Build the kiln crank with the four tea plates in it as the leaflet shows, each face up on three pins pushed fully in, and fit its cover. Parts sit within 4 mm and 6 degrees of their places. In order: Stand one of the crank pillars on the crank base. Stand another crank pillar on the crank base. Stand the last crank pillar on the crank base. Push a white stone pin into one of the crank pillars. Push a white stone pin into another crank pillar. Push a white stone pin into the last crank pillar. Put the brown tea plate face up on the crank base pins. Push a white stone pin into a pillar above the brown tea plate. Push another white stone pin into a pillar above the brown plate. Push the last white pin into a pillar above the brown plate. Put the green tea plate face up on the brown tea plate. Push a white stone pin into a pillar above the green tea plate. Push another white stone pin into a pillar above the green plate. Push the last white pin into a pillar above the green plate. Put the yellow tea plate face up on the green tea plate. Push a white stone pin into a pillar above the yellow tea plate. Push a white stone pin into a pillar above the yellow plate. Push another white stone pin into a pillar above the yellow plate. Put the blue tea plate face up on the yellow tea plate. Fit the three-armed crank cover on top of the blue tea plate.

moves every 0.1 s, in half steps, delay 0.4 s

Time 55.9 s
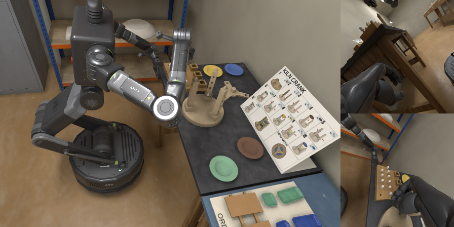C546 R528660480500600500531500595000t515542624i524551625m506551625r490541560l478540555e513645387 L507766587521588458461547579021t515471625i523435625m506435625r490460566l479461559e432692608

B446526499
B446526500
B448524500
B453521500
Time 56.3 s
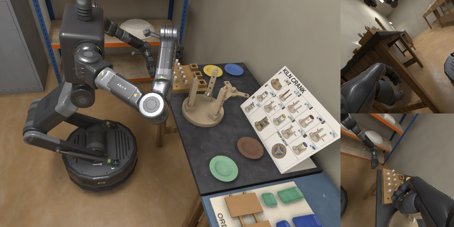C546 R512660484500600500531500595000t515542624i524551625m506551625r490541560l478540555e497645390 L492766590521588458461547579021t515471625i523435625m506435625r490460566l479461559e416692612

B462518499
B473513500
B484507500
hold
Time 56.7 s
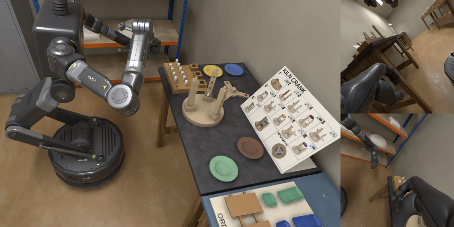C546 R487660490500600500532500595000t515542624i524551625m506551625r490541560l478540555e472645397 L467767597521588458461547579021t515471625i523435625m506435625r490460566l479461559e392692618

hold
hold
hold
hold
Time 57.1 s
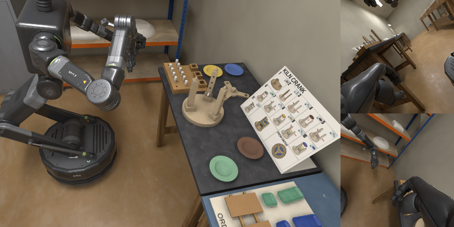C546 R472659493500600500532500595000t515542624i524551625m506551625r490541560l478540555e458645400 L452766600521588458461547579021t515471625i523435625m506435625r490460566l479461559e378692621

hold
hold
hold
R500498498499500508500
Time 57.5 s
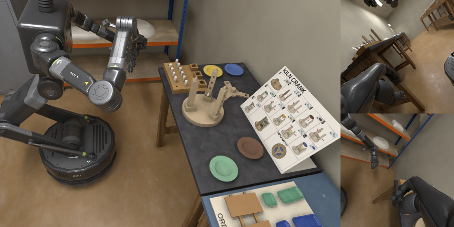C546 R474660493500600500532500595000t515542624i524551625m506551625r490541560l478540555e458645400 L453767600521588458461547579021t515471625i523435625m506435625r490460566l479461559e378692621

R500498498498500516500
R504498501494500529500
R506500501490500543500
R508502501489500551500
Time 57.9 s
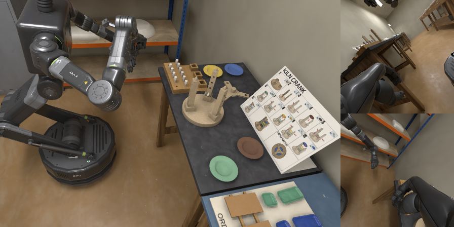C546 R473660493500600500532500595000t515542624i524551625m506551625r490541560l478540555e458645400 L453766600521588458461547579021t515471625i523435625m506435625r490460566l479461559e378692621

R508502499489500549500
R504500499493500535500
R500498498495500521500
hold
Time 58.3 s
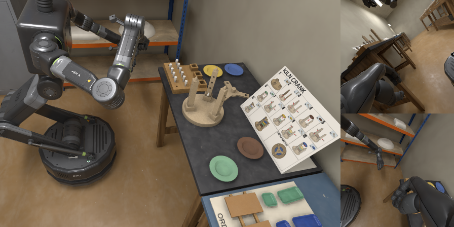C546 R473660493478598496531511595000t515542624i524551625m506551625r490541560l478540555e461645404 L453766600521588458461547579021t515471625i523435625m506435625r490460566l479461559e378692621

R498498498500500502500
hold
hold
hold
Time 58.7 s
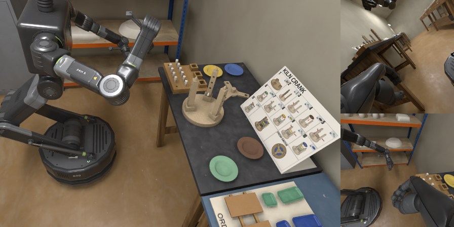C546 R473660493452587490525525594000t515542624i524551625m506551625r490541560l478540555e464646410 L453767600521588458461547579021t515471625i523435625m506435625r490460566l479461559e378692621

hold
R498500498
hold
R499500496
hold
R498498498
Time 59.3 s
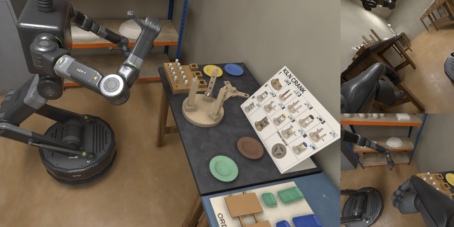C546 R474660493451587490525525593000t515542624i524551625m506551625r490541560l478540555e465646411 L453767600521588458461547579021t515471625i523435625m506435625r490460566l479461559e378692621

hold
R498506498e504512503 L498506500e495518493
R500520498e507536507 L498520498e492540487
R500534498500502502500e513558510 L496534497500500502500e490556484
R500544500e515568510 L498542500e492564485
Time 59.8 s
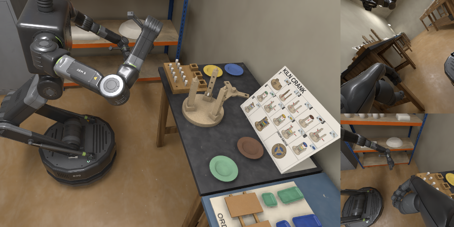C546 R474660493451587490525525593000t515542624i524551625m506551625r490541560l478540555e464646410 L453766600521588458461547579021t515471625i523435625m506435625r490460566l479461559e378692621

R500552498e515572508 L498550500e496570483
R500550498e515568506 L498550498500500500500e496566485
R498542498e515560506 L498542498e495558493
R498538498e517556507 L498538498e495554495
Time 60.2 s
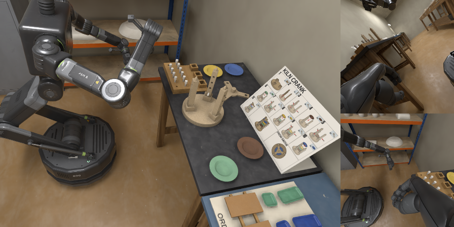C546 R474665493451586490526525593000t515542624i524551625m506551625r490541560l478540555e466654411 L453771600520588457461547579021t515471625i523435625m506435625r490460566l479461559e377700619

R498540500500498502500e517556507 L498538500e495554495
R500540500e517554507 L498540500e497554495
R500536498500500500500e518552505 L500536498e496550497
R498534498e518552505 L500534498500500500500e496550497
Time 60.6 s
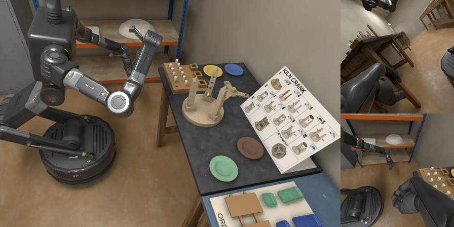C546 R474676493450586490526525593000t515542624i524551625m506551625r490541560l478540555e469669413 L452782600520588457461547579021t515471625i523435625m506435625r490460566l479461559e376714616

R496536497e520554505 L498534500e494552497
R498538498e520554505 L498536500e494554497
R498538498e521556505 L500538498e497556495
R496536497e523556507 L502538498e497558493
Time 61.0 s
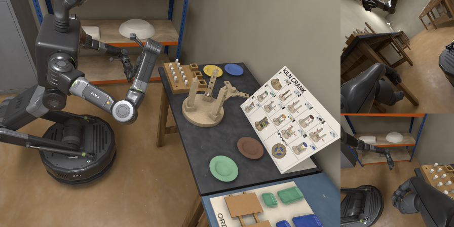C546 R475685493450586490525526593000t515542624i524551625m506551625r490541560l478540555e472681414 L452791599520588457461547579021t515471625i523435625m506435625r490460566l479461559e374726615

R496532499e525554510 L502532500e495558493
R494524499500500498500e529548512 L502522500500500498500e491556495
Re521528509 Le493540493
R494498497 L500498500500500498500
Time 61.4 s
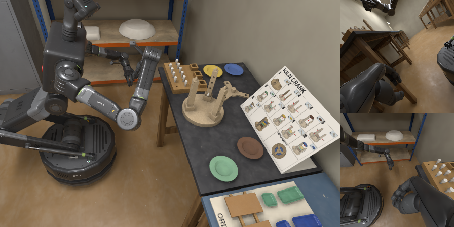C546 R474694493450586490526526593000t515542624i524551625m506551625r490541560l478540555e477693415 L452800599520588457461547579021t515471625i523435625m506435625r490460566l479461559e373737614

L500494500
R498500498
R502502498500500500500
hold
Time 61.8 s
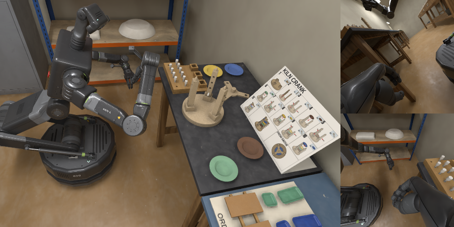C546 R474699493451586490526526593000t515542624i524551625m506551625r490541560l478540555e482702417 L453806600520588457461547579021t515471625i523435625m506435625r490460566l479461559e371749613

R500504500502498500500
R500510500508494503500
R502524502515488508500e486522482
R503546505524480514500e477540475
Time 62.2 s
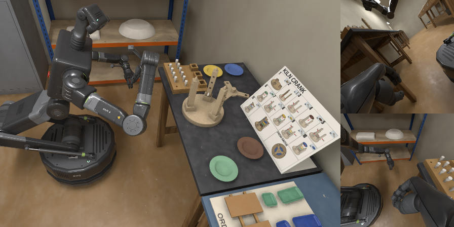C546 R473699493451587490526525593000t515542624i524551625m506551625r490541560l478540555e482702417 L453805600521588457461547579021t515471625i523435625m506435625r490460566l479461559e371749613

R505566507534476517500
R507582507542476520500
R507592505548478519500
R504600501550484515500e432606494
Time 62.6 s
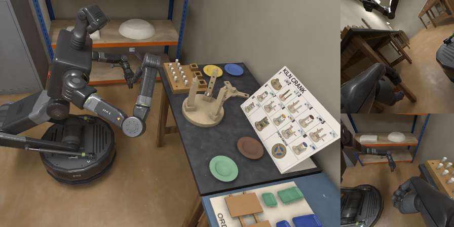C546 R474701494449586492521521596000t515542624i524551625m506551625r490541560l478540555e481705415 L453805600521588457461547579021t515471625i523435625m506435625r490460566l479461559e371749613

R500604498551494513500
R495610495549502511500
R487616490546508507500
R482620485542514502500
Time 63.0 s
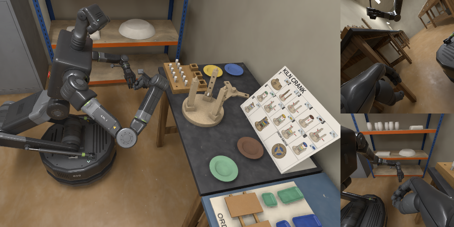C546 R475718496438578507502492600000t515542624i524551625m506551625r490541560l478540555e472723411 L453805600521588458461547579021t515471625i523435625m506435625r490460566l479461559e371749613

R475624480536520501500
R465628475531526498500
R454628469525530495500
R447626462517532494500e387522486
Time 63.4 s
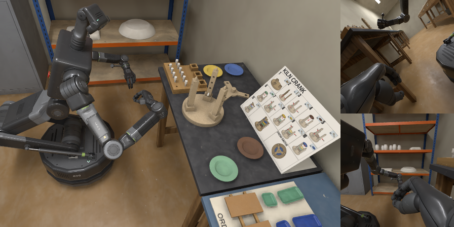C546 R474742496432565534504457590000t515542624i524551625m506551625r490541560l478540555e453742409 L453805600521588457461547579021t515471625i523435625m506435625r490460566l479461559e371749613

R439622457509532493500e391510484
R430618452501530490500
R423610449497530490500
R417600444491528491500
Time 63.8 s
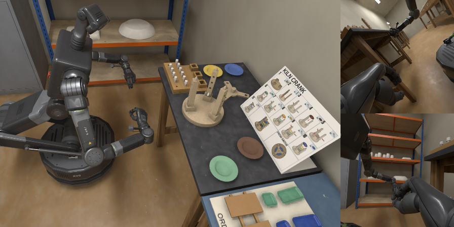C546 R467769492442554561519436575000t515542624i524551625m506551625r490541560l478540555e428753407 L453805600521588457461547579021t515471625i523435625m506435625r490460566l479461559e371749613

R412594439487524490500
R408586436483520490500
R402578435481520491500e420468495
R396570433479516493500
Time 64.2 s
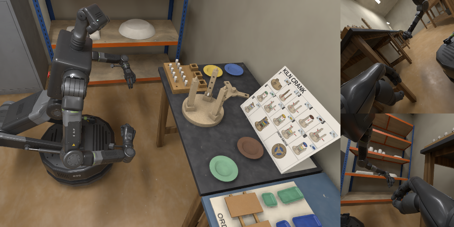C546 R454795482462555575532432566000t515542624i524551625m506551625r490541560l478540555e403754404 L453805600521588457461547579021t515471625i523435625m506435625r490460566l479461559e371749613

R393560428477512493500
R393550428473510492500
R389542426473508494500
R387534425473504494500e444452496
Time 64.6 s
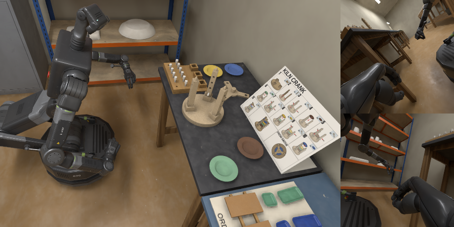C546 R434815468479565573539438567000t515542624i524551625m506551625r490541560l478540555e383749404 L453805600521588457461547579021t515471625i523435625m506435625r490460566l479461559e371749613

R391528428472502496500e450452497
R400520433474500496500e458458500
R419514446480500497500
R447506464486498498500
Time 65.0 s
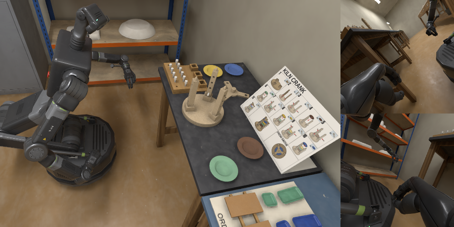C546 R410827452489579560543449575000t515542624i524551625m506551625r490541560l478540555e367740404 L453805600521588457461547579021t515471625i523435625m506435625r490460566l479461559e372749613

R471504480492498501500
R487502492
hold
R502498500500500500500
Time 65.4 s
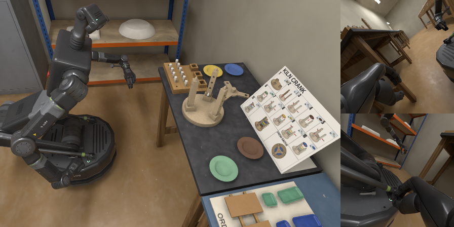C546 R389833437492589545542462582000t515542624i524551625m506551625r490541560l478540555e358730404 L453805600521588458461547579021t515471625i523435625m506435625r490460566l479461559e372749613

hold
Rt501498500i500502501m499496498
Rt501494501i500502500
Rt500492502
Rt498490502i500505501m500496498
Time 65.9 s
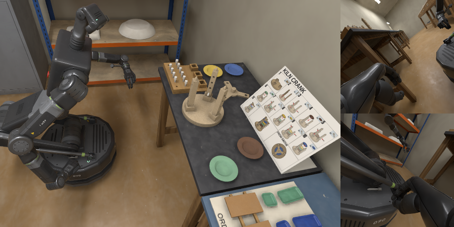C546 R385833434492590542541465584000t515542624i524551625m506551625r490541560l478540555e356729405 L453805600521588458461547579021t515471625i523435625m506435625r490460566l479461559e372749613

Rt498490502m500496498
Rt498490501i500504501m500496497
Rt498490501i500505501m500496497
Rt498491500m500496497
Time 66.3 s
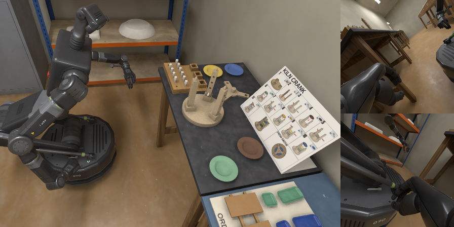C546 R385833434492590542541465584000t515536625i524553625m505548623r490541560l478540555e356729405 L453805600521588458461547579021t515471625i523435625m506435625r490460566l479461559e372749613

Rt498491500i500505501m500496497
Rt498490500i500505501m499496497
Rt498490500i500505501m500497497
Rt498490499i499505500m500497497
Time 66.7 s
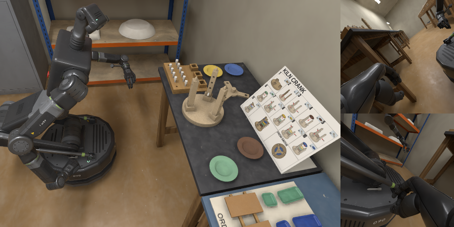C546 R385833434492590542541465584013t513523627i524560627m506543619r490541560l478540555e356729405 L453805600521588458461547579021t515471625i523435625m506435625r490460566l479461559e372749613

Rt498490499i499505501m500497497
Rt499490499i499505501m500497497
Rt499490498i499505500m500497497
R502500502t499490498i499504500m500497497
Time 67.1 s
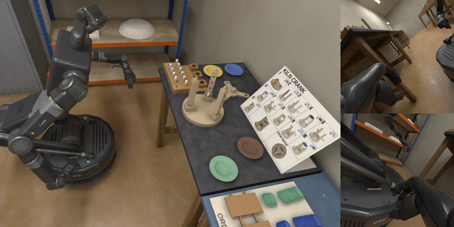C546 R385833434492590542541465584025t510511627i524566628m505538616r490541560l478540555e356729405 L453805600521588458461547579021t515471625i523435625m506435625r490460566l479461559e372749613

Rt499490497i499505500m500497497
Rt499494498i499505500m500497497
Rt499495499i499505500m500497497
Rt500499500i500505500m500497497
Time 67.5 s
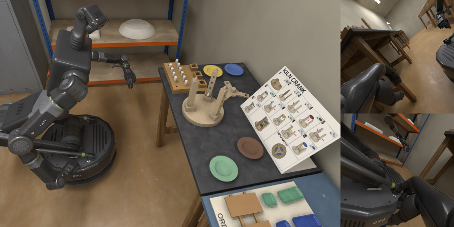C546 R385833434492590542541465584039t509499625i522572629m505534612r490541560l478540555e356729405 L453805600521588458461547579021t515471625i523435625m506435625r490460566l479461559e372749613

Rt500498499i501514499m500495493
R498500498498500500500t500499500
R497504495496498497500i501512499m500498495
R491510491490494497500i500510498m500499496
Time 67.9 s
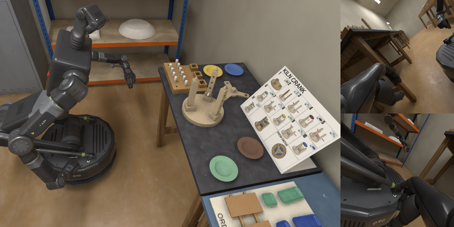C546 R385833435492590542541465584049t507490623i521578629m505530608r490541560l478540555e356729405 L453805600521588458461547579021t515471625i523435625m506435625r490460566l479461559e372749613

R486516488486492496500i500508498m500500496
R482516487485492494500m500500496
R482518485485492494500i501506498m500500496
R482518485483490493500i501506498m500500496
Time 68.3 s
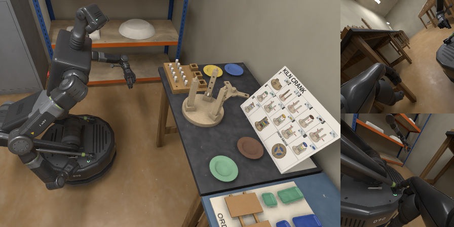C546 R384834434492592540540466585056t507489622i522594628m505526601r490541560l478540555e356729405 L453805600521588458461547579021t515471625i523435625m506435625r490460566l479461559e372749613

R480520485483490493500m500500496
R480520485484490496500i500506498m500500496
R484518486484490496500i500506498m500500496
R487512490488492496500i500506498m500500496
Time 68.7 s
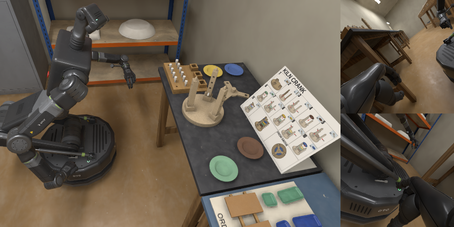C546 R381838430494596528533475591057t507489623i522597627m505526595r490541560l478540555e355728406 L453805600521588458461547579021t515471625i523435625m506435625r490460566l479461559e372749613

R491508493492496497500i500506498m500501496
R497504495i500506498m500501496
R500502498498500500500i501506498m500501496
Ri501506498m500501496
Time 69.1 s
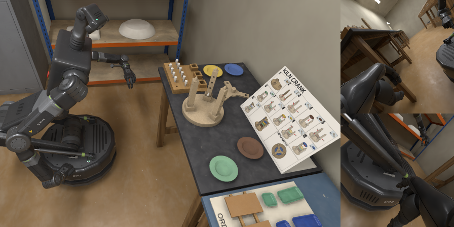C546 R377843427496599516525485596058t507489623i522599626m505526590r490541560l478540555e353728407 L453805600521588458461547579021t515471625i523435625m506435625r490460566l479461559e372749613

Ri501506498m500501496
Ri499506498m500501496
R500498500i500506498m500501496
Ri500506497m500501496
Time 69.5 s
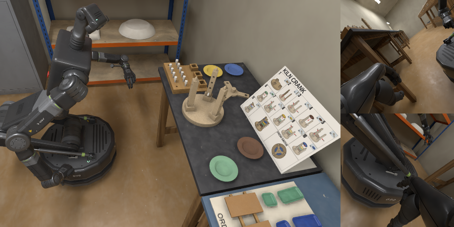C546 R376844426497599514524487596061t507489622i522602625m505527584r490541560l478540555e353728408 L453805600521588458461547579021t515471625i523435625m506435625r490460566l479461559e372749613

Ri501506497m500502496
Rm500502497
Ri501506497m500502497
Rm500502497
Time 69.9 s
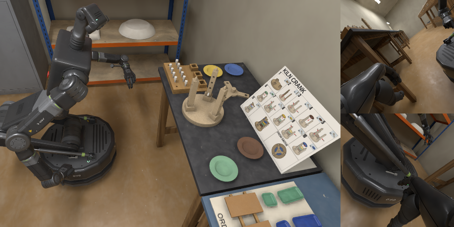C546 R376844426497599514524487596065t507489622i522609623m505529579r490541560l478540555e353728408 L453805600521588458461547579021t515471625i523435625m506435625r490460566l479461559e372749613

Rm500502496
Ri500506497m500502497
Rm500502497
Ri500506497m500502497
Ri501506497m500502497
Rm500503497
